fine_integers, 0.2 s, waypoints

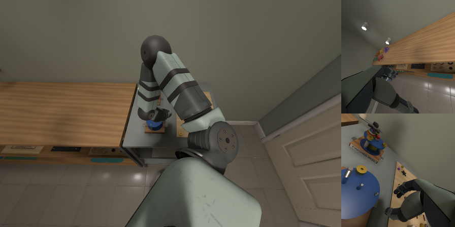R 349 -356 122, 0 0 -100, 16 -99 0, 35, tips 13 15 105, 20 63 105, 5 63 105, -8 34 55. L 511 278 422, 0 0 -100, -100 0 0, 81, tips 13 10 103, 18 -89 104, 3 -89 105, -11 -90 102. Base. Head -54 55. Camera 97 -58 734, 33 -46 -82, -81 -59 0
34938,-35574,12152,31290,2537,-33,3526,1296,1537,10453,1984,6323,10545,536,6324,10541,-844,3379,5535,51118,27786,42185,22199,-22203,-17,8060,1261,1029,10332,1774,-8899,10427,337,-8948,10526,-1055,-9014,10208,0,0,0,-9446,9614

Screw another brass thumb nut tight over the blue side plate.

30013,-36090,10019,31384,-611,-53,3484,1355,1555,10453,1981,6312,10543,536,6310,10528,-846,3379,5545,51130,27773,42183,22208,-22211,-9,8060,1261,1029,10332,1774,-8899,10427,337,-8948,10526,-1055,-9014,10208,-21,4,-7,-9350,9592
